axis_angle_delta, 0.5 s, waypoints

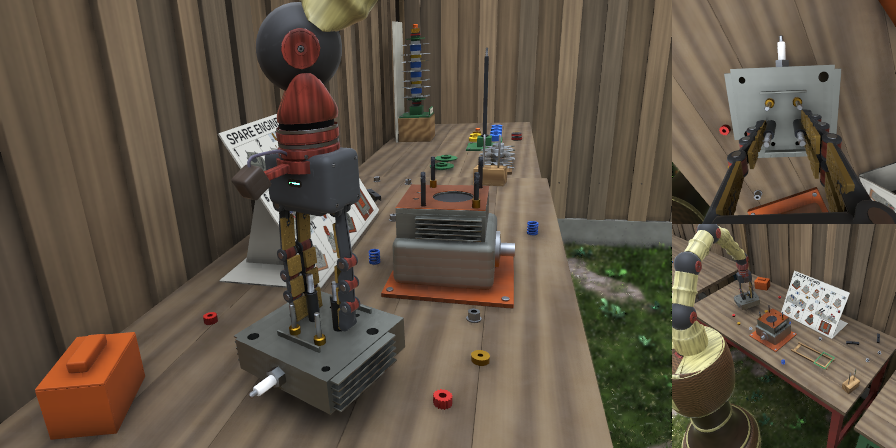R 638 275 105, -1 -1 -100, 93 -37 -1, 49. Base. Camera 446 755 381, 32 -89 -33, -95 -31 -7

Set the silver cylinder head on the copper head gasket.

position: -0.7 -5.4 10.3; rotation: 0.02 0.00 1.00 25.8; gripper: 3.5
base: 0.0 0.0 0.0
